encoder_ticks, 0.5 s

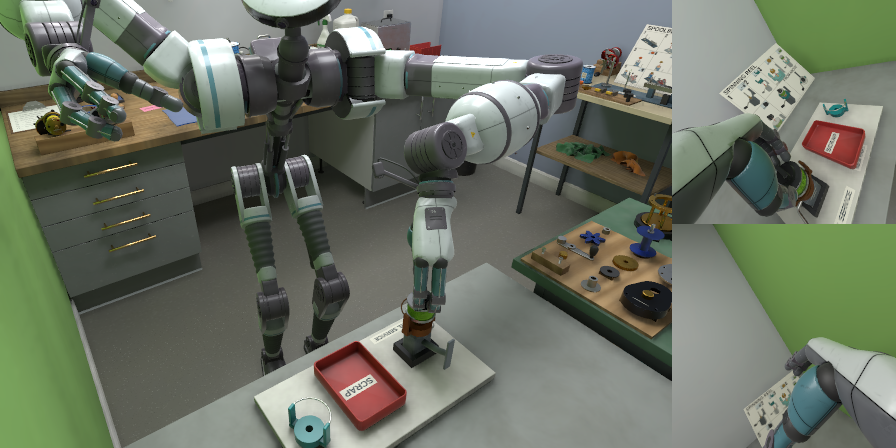R joints 55 140 -25 135 -55 -13 -109, 595 -348 518, 57 73 -38, 82 -54 19, 119, tips 21 -14 152, 30 130 154, 6 130 155. L joints 128 43 -96 115 63 -66 58, 724 47 173, -1 1 -100, -93 36 1, 40, tips 21 -28 153, 34 -89 155, 9 -89 154. Torso joints 379. Base. Camera 1271 -335 735, -78 31 -54, 37 93 0
2679,3645,1763,3583,1426,1901,812,119,21,-14,152,30,130,154,6,130,155,3501,2540,959,3361,2765,1302,2710,40,21,-28,153,34,-89,155,9,-89,154,379,0,0,2048

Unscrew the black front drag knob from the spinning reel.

2673,3646,1763,3583,1427,1897,811,119,21,-14,152,30,130,154,6,130,155,3507,2564,939,3257,3134,1488,2028,38,22,-28,153,34,-88,155,9,-88,154,381,0,0,2048
